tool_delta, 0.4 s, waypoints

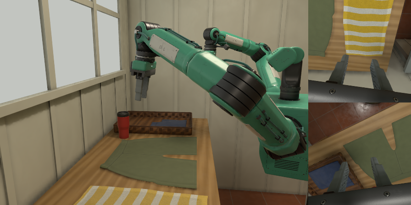R 308 132 1407, -3 100 2, -41 1 -91, 42. L -47 156 840, -14 99 4, -31 -1 -95, 42. Base. Camera 585, 0 21 98, 100 1 0

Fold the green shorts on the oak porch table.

R498642578499502491500 L445430603499487495500 B500500500
